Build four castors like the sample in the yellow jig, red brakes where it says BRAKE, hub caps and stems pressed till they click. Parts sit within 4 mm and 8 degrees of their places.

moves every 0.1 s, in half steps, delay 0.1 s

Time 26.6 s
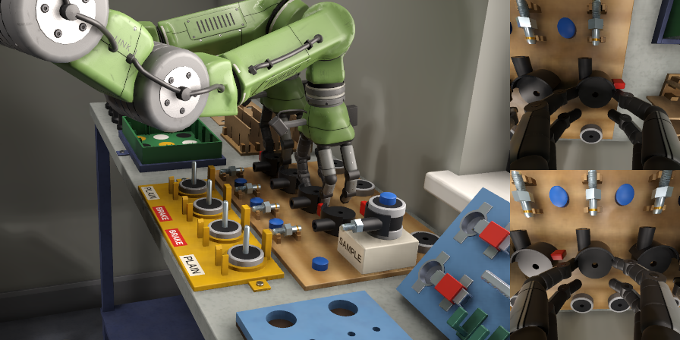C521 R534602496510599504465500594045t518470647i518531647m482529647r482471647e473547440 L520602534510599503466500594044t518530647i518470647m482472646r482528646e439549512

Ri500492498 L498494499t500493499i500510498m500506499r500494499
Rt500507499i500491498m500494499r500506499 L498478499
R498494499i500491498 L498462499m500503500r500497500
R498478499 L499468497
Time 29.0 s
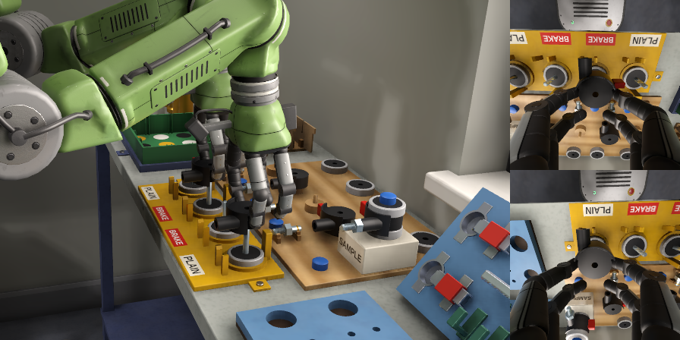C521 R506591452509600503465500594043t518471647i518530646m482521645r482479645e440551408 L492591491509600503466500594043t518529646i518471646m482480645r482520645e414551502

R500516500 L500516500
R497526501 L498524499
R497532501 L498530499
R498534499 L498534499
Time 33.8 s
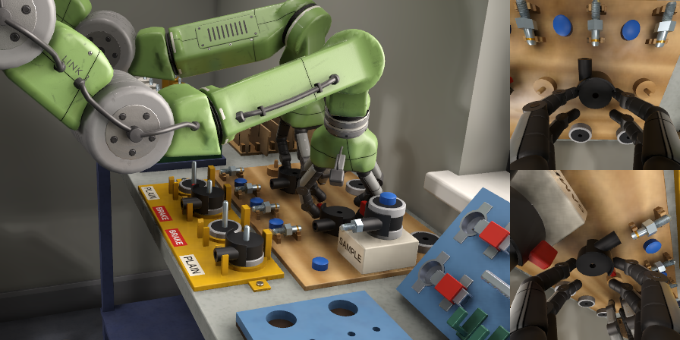C521 R537601479507594534402500520048t518468646i518532646m482526645r482473645e465554422 L526602515510599504466500594045t518531646i518469646m482470646r482530646e444550506

Ri500489498m500495499r500505499 Lt500497499i500505499m500504499r500496499
Lt500493498i500510497m500509498r500491498
Rt500508499
R497494501 L498496499t500492498i500511497m500508498r500492498
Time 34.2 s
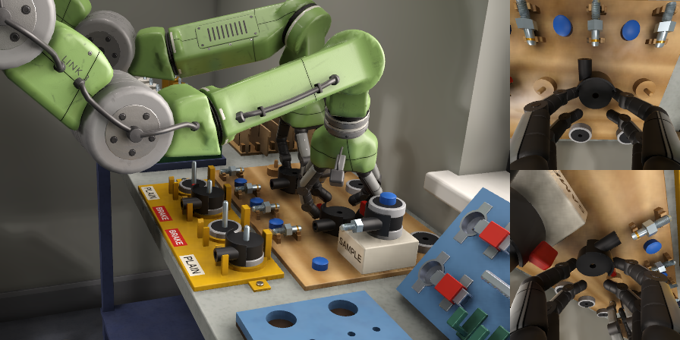C521 R537601479507594534402500520047t518468646i518532646m482520644r482480644e465554422 L526602515510599504466500594043t518530646i518471646m482476645r482524645e444550506

R497478501 L498478499t500491498i500511498m500505499r500495499
R498460499 L498458499
R497450498 L497448501
R489450498 L488450499
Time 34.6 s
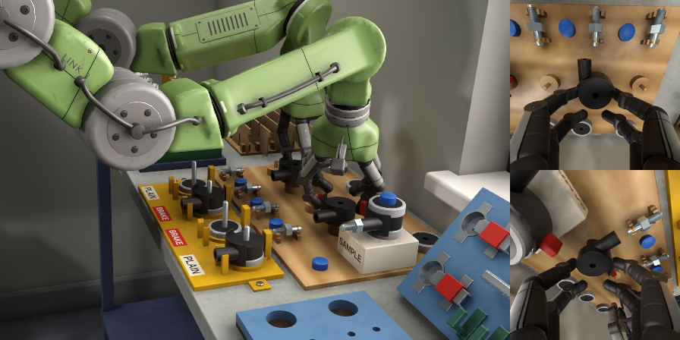C521 R537596479507594534402500520047t518468647i518532646m482520644r482480644e465553423 L526597515510599504466500594042t518529646i518471646m482482644r482518644e444549506

R464454496500502500500 L462454496
R435460493 L433460492t500493499i500511498m500499500r500501500
R411476489500502500500 L413474490t500494499i500510498m500498501r500502501
R402490488500502500500 L403490491m500497501r500503501
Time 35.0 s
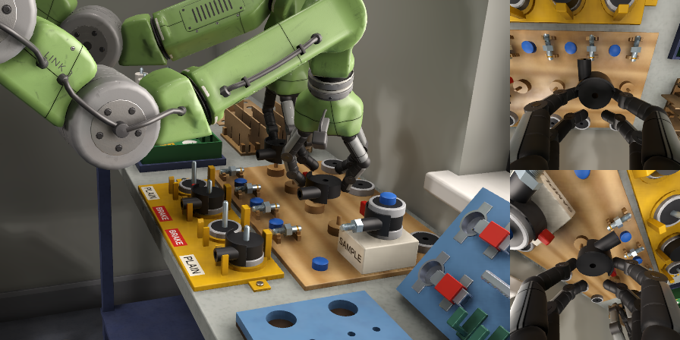C521 R528587478508594534402500522047t518468647i518532646m482520644r482480644e461552421 L517588514510599504466500594042t518529646i518471646m482482644r482518644e439548505

R401498487499504502500 L400500491t500494499i500509499
R402500488 L400502491t500495499i500508499m500497501r500503501
R405502487499502502500e462506477 L403504491e406500493
R410506488 L406506490
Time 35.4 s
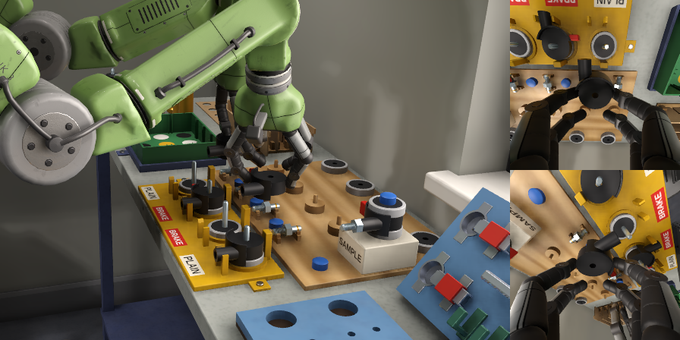C521 R508586475509594533403500524047t518468647i518532646m482520644r482480644e446554413 L497587512511599504466500594043t518529647i518471647m482479645r482521645e421551504

R429512491502502501500 L426512492m500499500r500501500
R452520492 L453518495
R478514497 L477516499
Re489480488 L493508500
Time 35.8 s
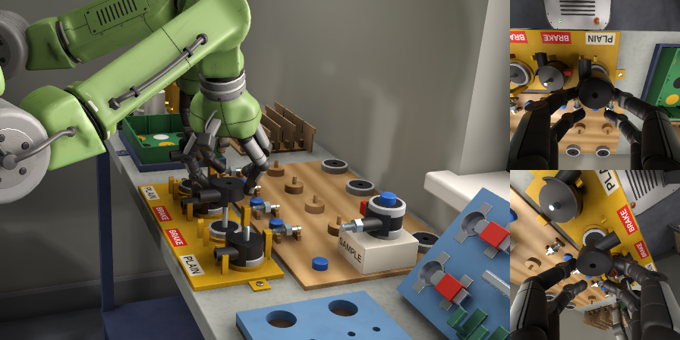C521 R495589473509594533403500525047t518468647i518532646m482520644r482480644e436556405 L484590511510599504466500594043t518529647i518471647m482478646r482522646e405551503

R500500500 Lt500494499i500509498m500502500r500498500
Li500510497m500502499r500498499
hold
Li500509498
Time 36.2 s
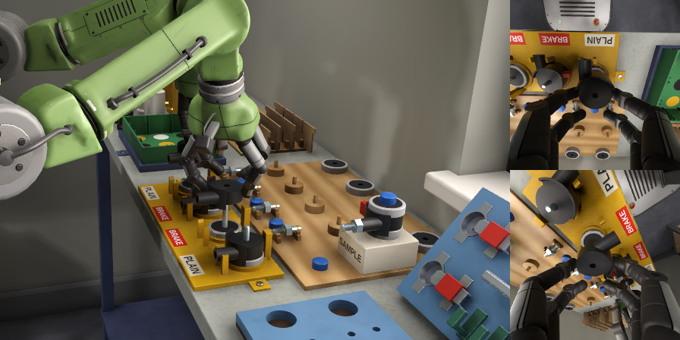C521 R495590473508594533403500525047t518468647i518532646m482520644r482480644e435555404 L484590511510599504466500594043t518530647i518471647m482479645r482521645e404551503

R497502501 L498504499498502503500i500507498m500499500r500501500
R499506502499500502500 L500508500497504505500t500494499i500507499
R500512500 L500514500
R500518500e497496498 L500518500499500502500i500509498e500506500
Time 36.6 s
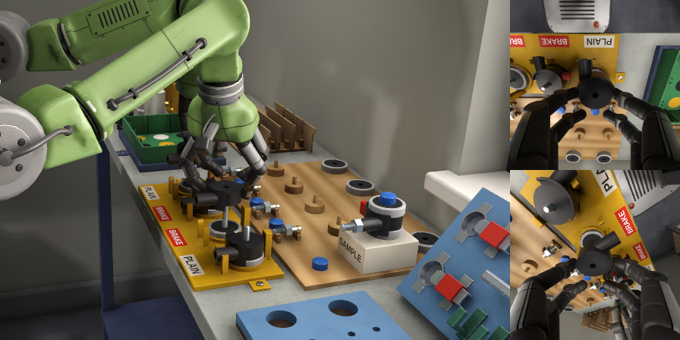C521 R494590474507594533403499525047t518468647i518532646m482520644r482480644e435555404 L484592511508600502467500595043t518529647i518471646m482479645r482521645e405551503

R498526499 L498526499t500494498i500510498m500501500r500499500
R498532499 L498530499
R498534499 L498534499i500509498m500500501r500500501
R498530499 L498530499i500510498m500501500r500499500
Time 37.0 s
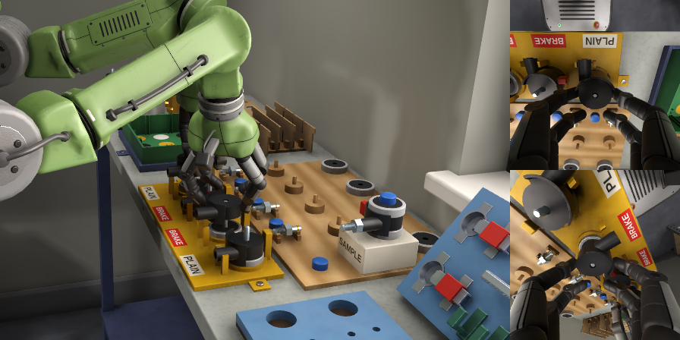C521 R494596474507594533403499525047t518468647i518532646m482520644r482480644e434555403 L484598511507600502467500594043t518529646i518471647m482480645r482520645e405553503

R498522499 L498524499t500492498i500511497m500502499r500498499
R498516499 L498516499
hold
R498502499 Li500511498
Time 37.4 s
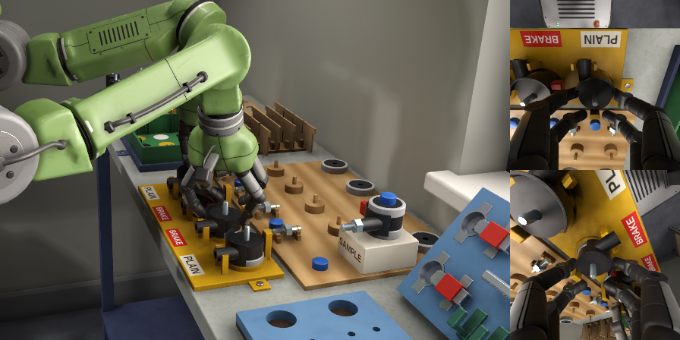C521 R495601474507594533403499525047t518468647i518532646m482520644r482480644e434556402 L484602511507600502467500594042t518529646i518471646m482481644r482519644e404555503

Li500512498
hold
Rt500506499i500491499 Lt500494499i500509498
Rt500502500i500497500 Lt500498500i500503500
R498498499t500499500i500501500m500501500 Lt500501500i500499500m500499500r500501500
Rt500499500i500501500m500502500r500498500 L500498500t500501500i500498500m500498500r500502500
R500494500t500498500i500502500m500503500r500497500 L500494500t500502500i500498500m500497500r500503500
R500476500499504502500t500498500i500502500m500503500r500496500 L502480501t500502500i500498500m500497500r500503500
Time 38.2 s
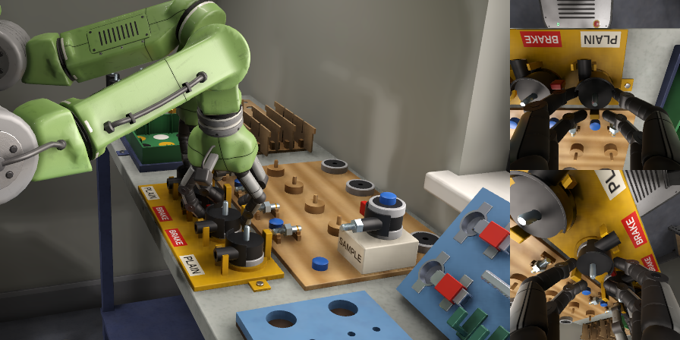C521 R494601474507594533403499525051t518467647i518533647m482521644r482480644e434556402 L484602511507600502467500594046t518531646i518469647m482480644r482520644e404555503

R502456501499508502500t500494500i500505500m500508501r500491501 L508466503t500506500i500495500m500492501r500508501
R519438508495518504500i500505500m500513502r500486502 L533462512t500507500i500493500m500486502r500514502
R542430516491528506500t500497500i500503500m500513502r500487502 L559468520501500503500t500505500i500495500m500486502r500514502
R570450528490534508500m500510502 L579482526499500504500i500497500m500489501r500511501
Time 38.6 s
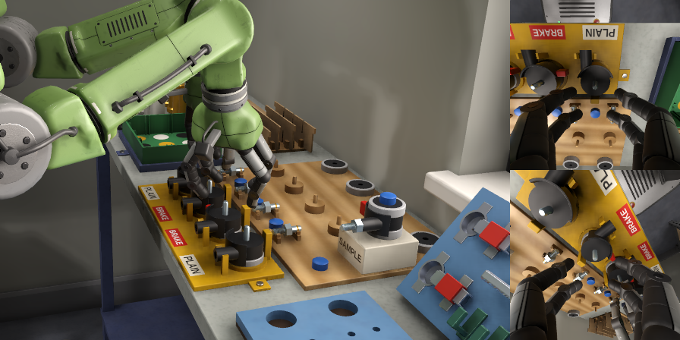C521 R497591474508595530406498533060t518462647i518538647m482530645r482469645e436555405 L488596512507600502467500594057t518537646i518464647m482470645r482530645e408553503

R589478535489536509500m500505501r500495501 L584494529m500494501r500506501
R597494538489536509500m500503500 L584500529499498502500
R598498537490536508500 L582498528499498502500
R595498534490536508500 L580496527
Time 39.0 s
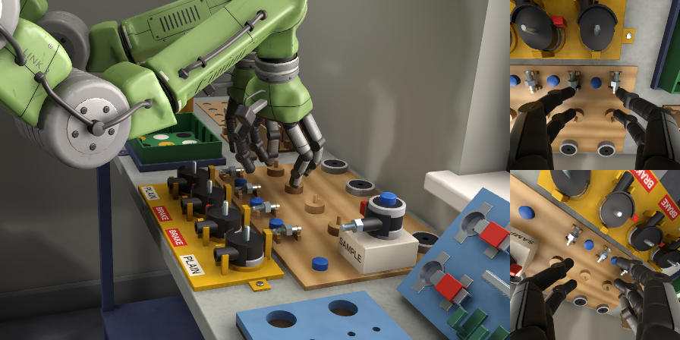C521 R515587481508598520418495557060t518462647i518538647m482537647r482463647e453552420 L506595518504600501466500594059t518538646i518463647m482462647r482538647e427551506

R595496534491536506500 L580496527500500500500
R595498534491536506500 L579498533500500500500
R597500535491534506500 L575498538499498502500
R597502535490534508500 L572498548
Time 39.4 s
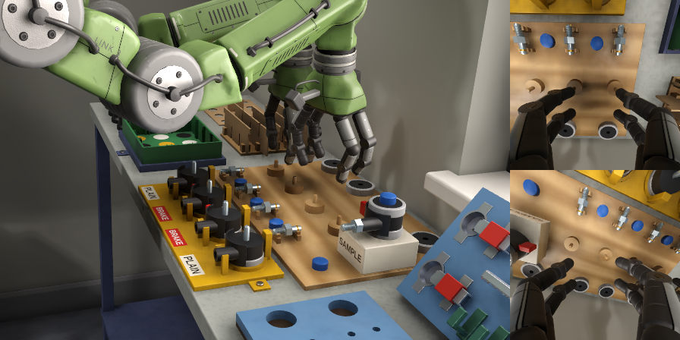C521 R536587489506599511435496576060t518462647i518538647m482538646r482463647e471546434 L523594525502600501466500594059t518538646i518463647m482462647r482538647e444546510

R592510535491536506500 L566500556500500500500
R572538526491536506500 L559512556500500500500
R547568517491534506500 L551524550
R520572506495524504500 L531534533500500500500
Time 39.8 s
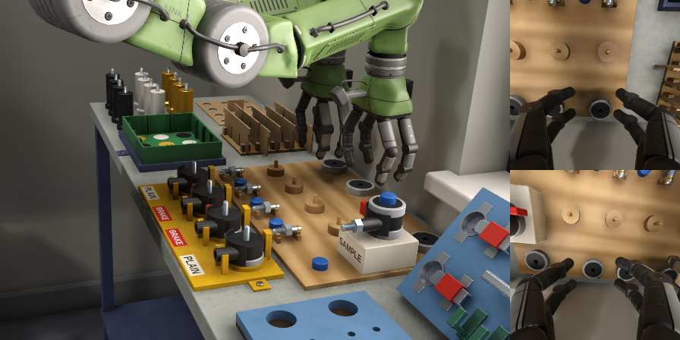C521 R553592495501600502457499590060t518462647i518538647m482538646r482463647e489535446 L536596536500600500466500594059t518538646i518463647m482462647r482538647e460539516

R503558502498514499500 L512536515
R497534498 L499526502
R495512497501502498500
R497500498
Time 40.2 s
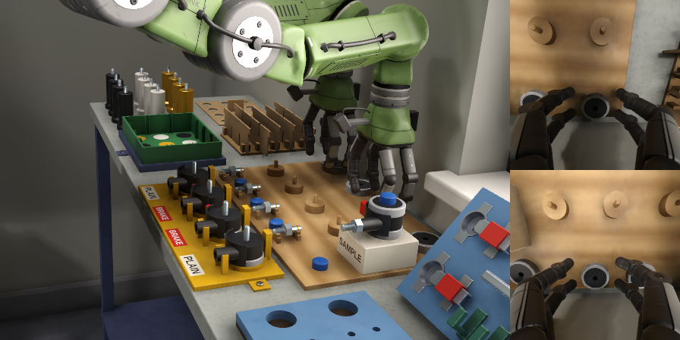C521 R555602496500600500465500594060t518462647i518538647m482538646r482463647e493534449 L539602540500600500466500594059t518538646i518463647m482462647r482538647e465536519

hold
R498502499t500503500i500497500m500497500r500503500 L498502499t500497500i500503500m500503500r500497500
R497514498t500509500i500495500m500492500r500505500 L498514499t500495500i500505500m500505500r500495500
R494526498t500505500i500495500m500494500r500505500 L497524501m500505500r500495500
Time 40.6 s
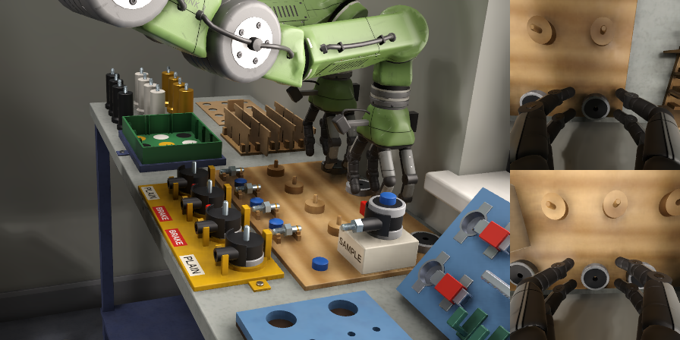C521 R555603496500600500466500594058t518463647i518537647m482537646r482463647e493534449 L539603540500600500466500594057t518536647i518463647m482463647r482537647e465537519

R496522499t500505500i500495500m500495500r500505500 L497520501t500495500i500505500m500505500r500495500
R498508499t500504500i500495500m500495500r500505500 Lt500495500i500505500m500505500r500495500
Ri500495500r500505500 Lt500495500i500505500m500505500r500495500
Rt500503499i500495499m500495499r500505499 Lt500497499i500505499m500506499r500494499
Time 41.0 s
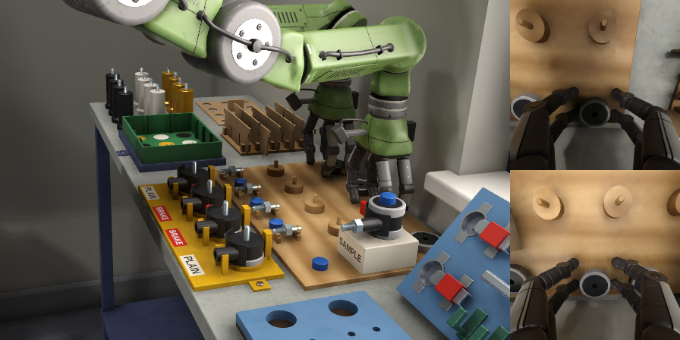C521 R554606496500600500466500594045t518470647i518532647m482531647r482468647e493535449 L539606540500600500466500594045t518530647i518469647m482468647r482532647e465537519

Rt500505498i500491498m500490498r500510498 Lt500495499i500509498m500510498r500490498
Lt500496499i500508498m500511498r500489498
Rr500510498
Rt500497501i500504501m500498500r500504500 Lt500502501i500495501m500503500r500497500
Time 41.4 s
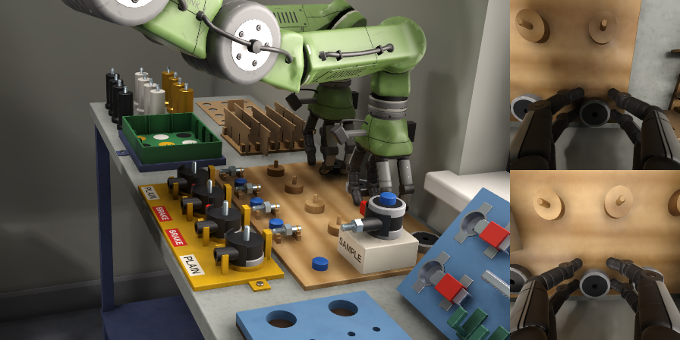C521 R554606496500600500466500594032t518475645i518523645m482530646r482469647e493535449 L539606540500600500466500594032t518525646i518478645m482470647r482530647e465537519

R496496499m500497500 L497496498t500503501i500494502
R492478497r500505500 L493478496m500504500r500496500
R486454493m500496500r500506500 L486454493m500505499r500495499
R468432486m500495499r500506499 L468430483i500499500
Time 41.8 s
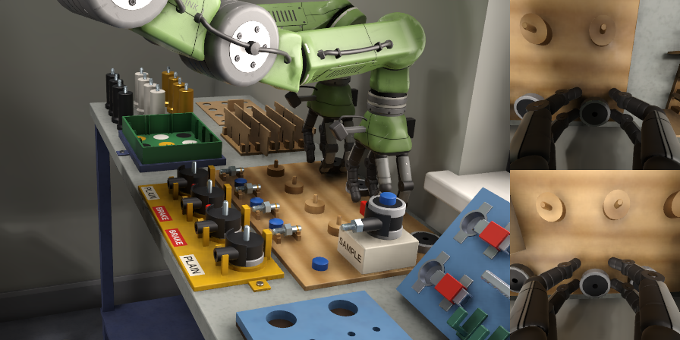C521 R554604496500600500466500594039t518472646i518528646m482531647r482469647e492535449 L539604540500600500466500594039t518527646i518473647m482469647r482531647e464538519

R448424477m500494499r500507499 L446424473m500506499r500494499
R424440466m500493499 L425442462m500506499
R407468460r500507498 L408470453m500507499r500493499
R396490457m500492499r500508498 L400490448
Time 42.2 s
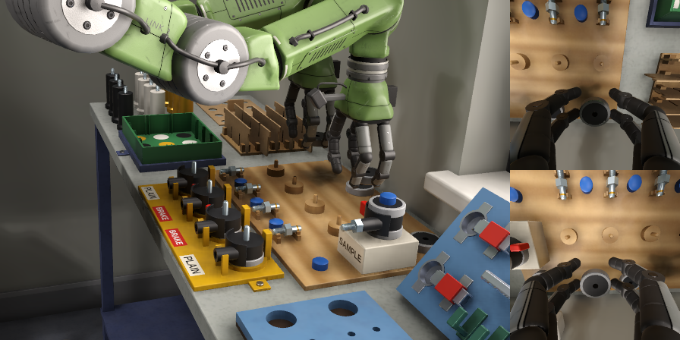C521 R542591490501600501466500594040t518472646i518528646m482531647r482469647e484540443 L527591534501600500466500594040t518528646i518472647m482469647r482531647e454541515

R395496456 L397496448m500508498r500492498
R396500455m500491498r500508498 L397500448
R396502455m500490498r500509498 L397502448m500509498r500491498
R395502456m500489498 L397502448
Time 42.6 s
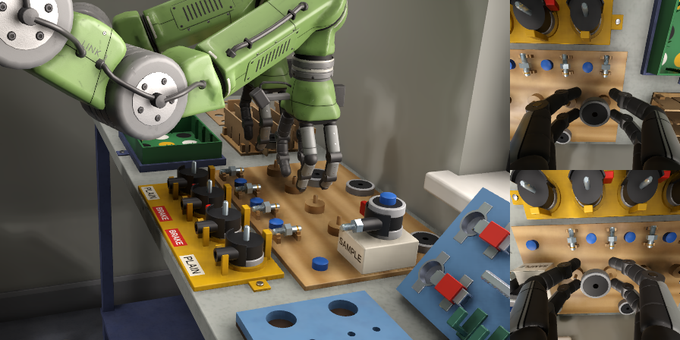C521 R521590481501600501466500594040t518472646i518528646m482531647r482470647e467548432 L506590523501600500466500594040t518528646i518472647m482469647r482531647e435547509

R395502456 L397502448m500510498r500490498
R396502457m500489498r500510498 L397502448
R401502458m500488498 L401504451m500511498r500489498
R418508465r500511498 L420508458
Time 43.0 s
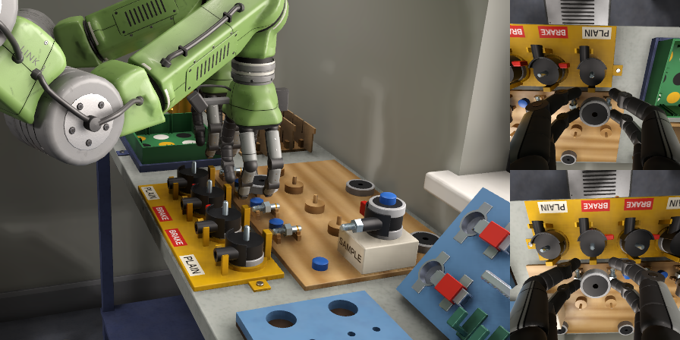C521 R499590472501600501466500594040t518472646i518528646m482531647r482470647e451551420 L486590513501600500466500594040t518528646i518472647m482470647r482530647e414550504

R443512474m500487498 L442512471r500488497
R470510487m500487497 L471508486m500512497
Rm500486497r500512497
Rr500513497 L500502500m500513497r500487497
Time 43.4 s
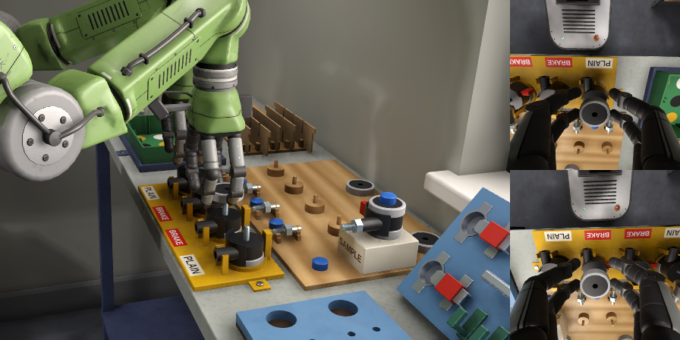C521 R489592468501600500466500594040t518472646i518528646m482530647r482469647e443553411 L476591508501600500466500594040t518528646i518472647m482470647r482530647e402551502

hold
Rm500486496r500514497 Lm500514497
Rm500485496 Lr500486497
R498500499t500497500i500503500m500488496r500511497 Lt500504500i500497500m500511497r500489497
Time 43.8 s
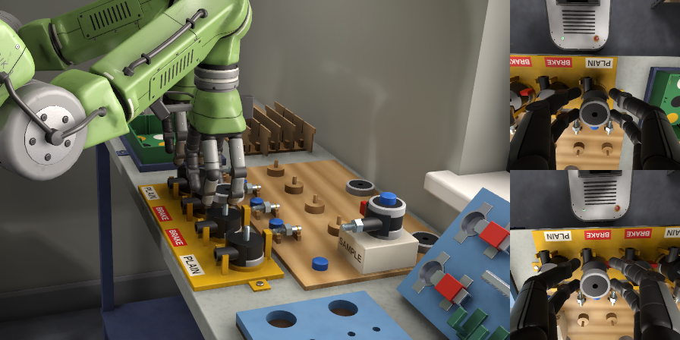C521 R489592468500600500466500594040t518472646i518528646m482530647r482469647e443553411 L476592508500600500466500594040t518528646i518472647m482470647r482530647e402551502

R498504499m500489497 L498504499499500502500
R498508499503500499500 L498510499498500503500i500497500m500510497r500490497
R498512499m500490497r500511497 L498512499r500490498
R498514499 L500514500
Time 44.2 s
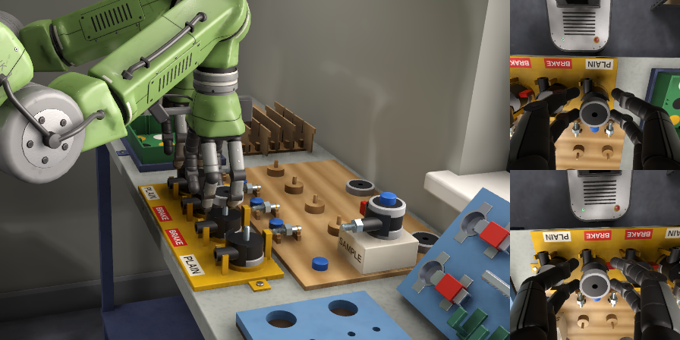C521 R489593468500600501466499594045t518469646i518530646m482530646r482469647e443553411 L476593508499600499466501594046t518531646i518469647m482470646r482530646e402551502

R500518500 L500518500
R500520500m500490498 L498520499r500491498
R498520499r500510498 L498518499m500509498
R498514499 L499514502
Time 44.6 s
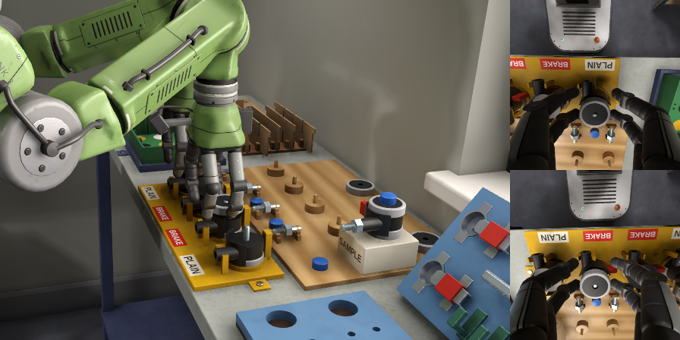C521 R489597468500600501466499594046t518469646i518531646m482530646r482469646e442555410 L476597508499600499466501594047t518532646i518469647m482470646r482531646e402553502

R498508499m500491498 L498508499
Lr500491498
hold
Rr500509498 Lm500508499
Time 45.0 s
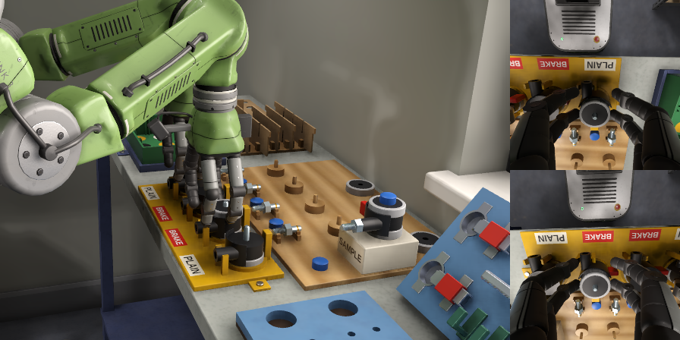C521 R489599468500600501466499594046t518469646i518531646m482530646r482469646e442556410 L476599508499600499466501594047t518532646i518469647m482470646r482530646e402554502

Rt500497500i500504500m500494499r500506498 Lt500503500i500497500m500505499r500495499
Rt500492500i500508500m500500499r500500499 Lt500507500i500492500m500499500r500501500
R500498500m500502499r500499499 L499500502m500498500r500502500
Rm500503500r500498500 Lm500497500r500503500
Rm500503500r500497500 L498498499i500498500m500496500r500504500
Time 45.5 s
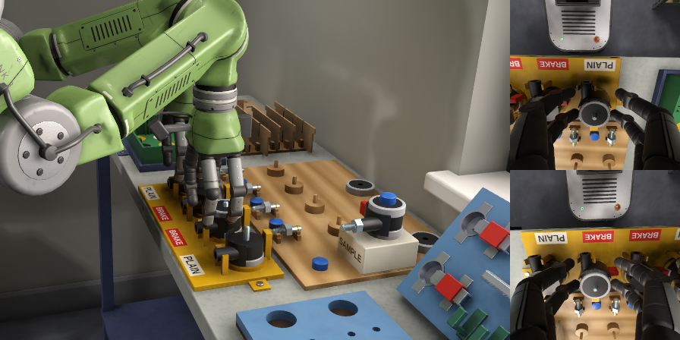C521 R489598468500600501465499594059t518462646i518537646m482532646r482468646e442556410 L476599508499600499466501594059t518538646i518463647m482468646r482532646e402554502

R498498499m500505501r500495501 Lm500495500r500505500
Rm500505501r500495501 Lm500495500r500505500
Rr500495501 L500498500
R498494499 L500496500
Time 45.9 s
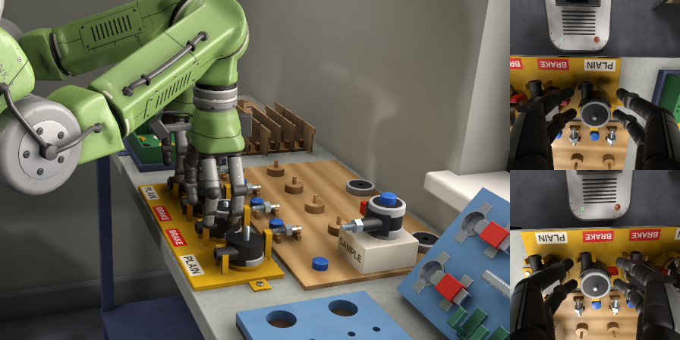C521 R489598468500600501465499594061t518461646i518538646m482537647r482463646e442556410 L476598508499600499466501594061t518538646i518462647m482463646r482537646e402554502

R503476499 L505484503
R510454499m500501500 L514472507
R530430498 L541472518
R548418496499500502500 L563482528
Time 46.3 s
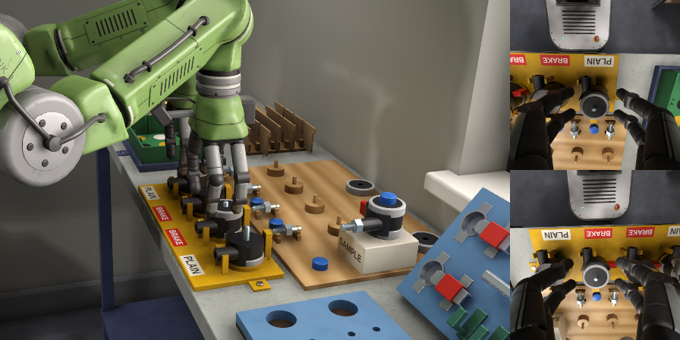C521 R491592468500600501465499594061t518461646i518538646m482538647r482461647e443554411 L478595509499600499466501594061t518538646i518462647m482462646r482538646e404553502

R574434497 L578492530
R596462497499500502500 L584498525
R609484495499500502500 L587498514501500498500
R610494494497500501500 L587498507
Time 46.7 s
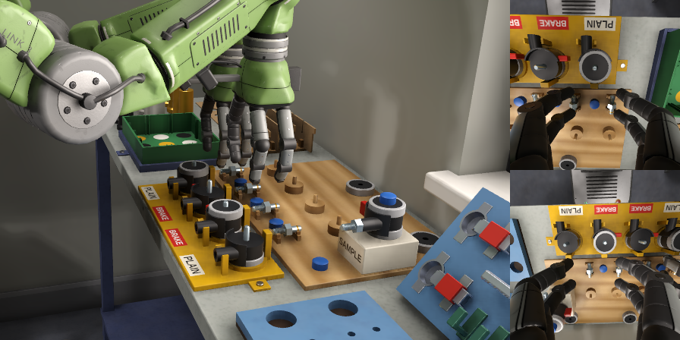C521 R508580467499600501466499594061t518461646i518538646m482539647r482461647e452545419 L494594515498600499466501594061t518538646i518462647m482462646r482538646e420551505

R610498494 L584498500
R608498493500500500500 L583498498
R610498494500500500500 L584498496
R609500495 L586498497
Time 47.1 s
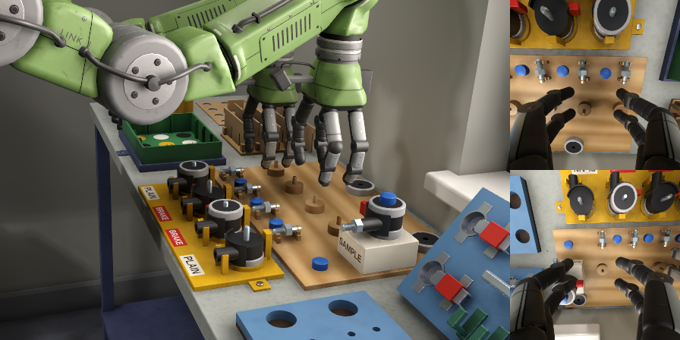C521 R531580466497600500465499594061t518461646i518538646m482539647r482461647e468541427 L512594515498600499466500594061t518538646i518462647m482462646r482538646e437549506

R610500497498500499500 L586498497
R609502495 L586498497501498496500
R604516495 L584498496e575456502
R590538495500500500500 L584500496
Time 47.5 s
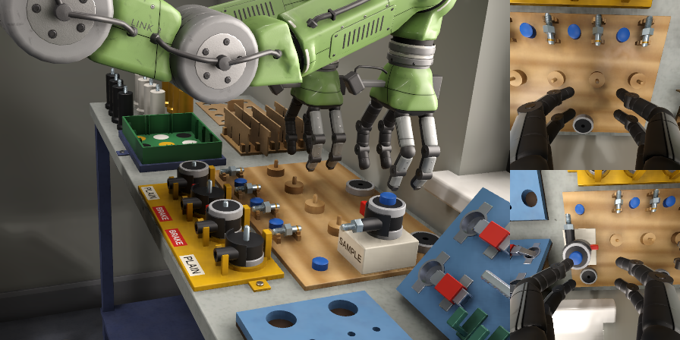C521 R554581465496600499465500594061t518461646i518538646m482539647r482461647e486536433 L531594515499600499465500594061t518538646i518462647m482462646r482538646e454544507

R556568499 L577514496
R523590501 L567532497
R502588501499500497500 L540542498
R496566502 L513538499
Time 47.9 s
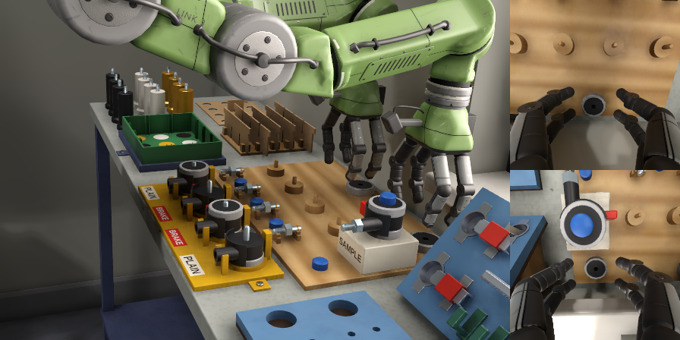C521 R564596465494600498465500594061t518461646i518538646m482539647r482461647e497535435 L547598515499600500465500594061t518538646i518462647m482462646r482538646e469534508

R493536503 L498526499
hold
R497500501 L497500501501500498500
hold
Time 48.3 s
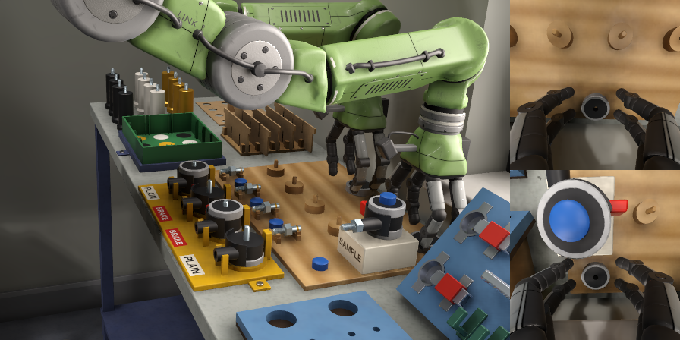C521 R564602465495600498465500594061t518461646i518538646m482539647r482461647e496538435 L548602515500600500465500594061t518538646i518462647m482462646r482538646e471534508

hold
R497514501t500503500i500497500m500497500r500503500 L497512501t500497500i500503500m500503500r500497500
R497526501t500508500i500492500m500492500r500508500 L496526502t500492500i500508500m500508500r500492500
R497522501t500501500i500498500m500498499r500502499 L496522502t500498500i500503500m500503500r500497500
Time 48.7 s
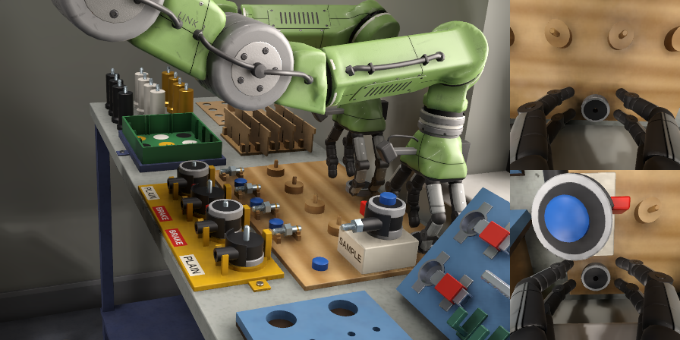C521 R564604465495600498465500594059t518462646i518537646m482538647r482462647e496538435 L547604515500600500465500594059t518537647i518463647m482463646r482537646e470534508

R499508502t500505500i500492500m500492499r500508499 L497508501t500495499i500508499m500508499r500492499
Ri500497500m500497500r500504500 L497500501t500497500i500503500m500503500r500497500
Rt500505500i500495500m500496500 Lt500495500i500505500m500504500r500496500
Rt500505500i500497500m500496500r500504500 Lt500496501m500499501r500501501
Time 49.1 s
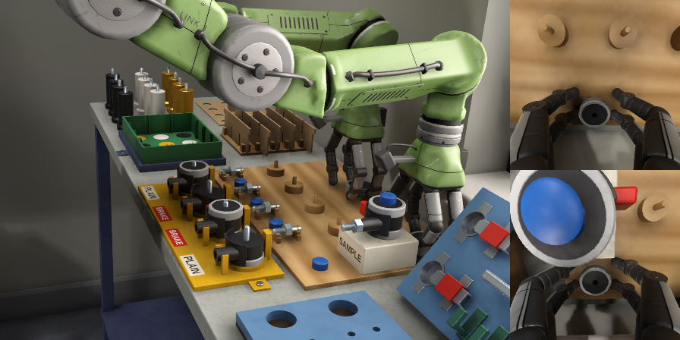C521 R564606465495600498465500594047t518468646i518531646m482532646r482468646e497538435 L547607515500600500465500594046t518531646i518469646m482468646r482532646e471534508

Rt500502500i500496500 Lt500499500i500505500m500505500r500495500
Rt500504499i500492498m500491498r500509498 Lt500496499i500509498m500510498r500490498
Rt500504499i500491498m500490498r500511498 Lm500511498r500489498
Rt500506499i500491498m500488498r500513498 Lt500494499i500509498m500513498r500487498
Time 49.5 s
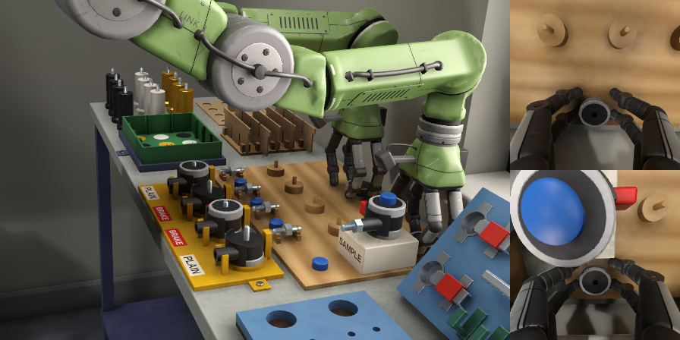C521 R564606465495600498465500594037t518472646i518525646m482530646r482469646e497538435 L547606515500600500465500594036t518527646i518476646m482469646r482531646e471534508

R499498497r500512498 Lt500501500i500495501m500503500r500497500
R501492496t500497501i500507502m500498501r500502500 Lt500503501i500493502m500504500r500497500
R501474496r500502500 Lr500496500
R499454497m500496500r500503500 Lm500505500r500495500
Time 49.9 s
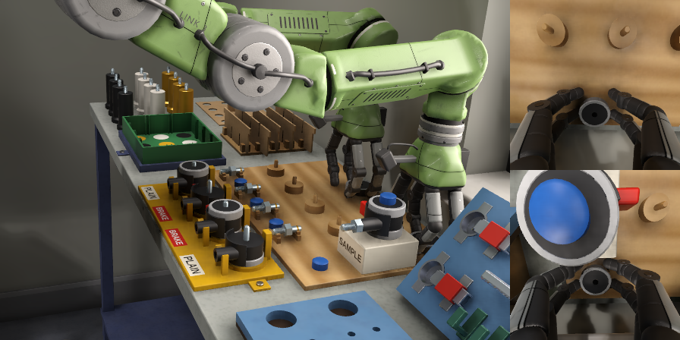C521 R564606465495600498465500594031t518475646i518522645m482531647r482470647e497538435 L547606515500600500465500594037t518527646i518474646m482469647r482531647e471534508

R498442499 Lm500506500
R496440499m500495499r500504500 Lr500494500
R499438502m500494499 Lm500507499r500493499
R497440501r500505499 L496496499m500508499
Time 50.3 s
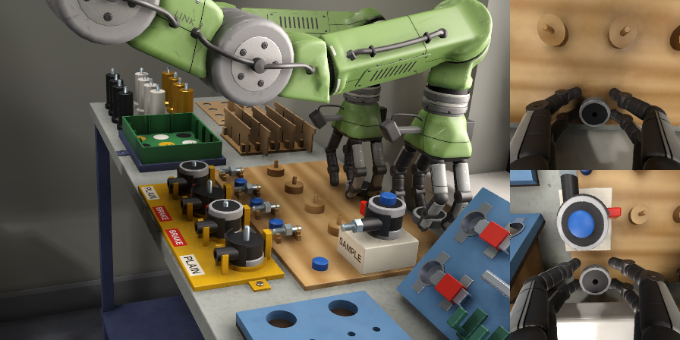C521 R565594464496600498465500594040t518472646i518528647m482531647r482469647e496537434 L547606515500600500465500594040t518528647i518472647m482469647r482531647e471534508

R493444500m500494499r500506499 L492480497r500492499
R480448501m500493499r500507499 L484456494
R446458505 L467432488m500509498r500491498
R412472506r500508498 L447422479r500490498
